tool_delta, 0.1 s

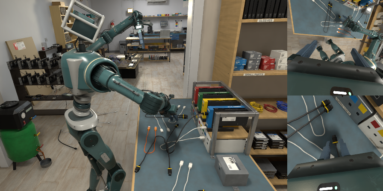R 184 624 1066, 47 83 28, 80 -28 -53, 28. L -11 184 1342, 16 90 -41, -9 -40 -91, 110. Base. Camera 1514, -1 39 92, 100 3 0

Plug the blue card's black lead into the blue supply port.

R496494508496500497500 L500500500 B500500500
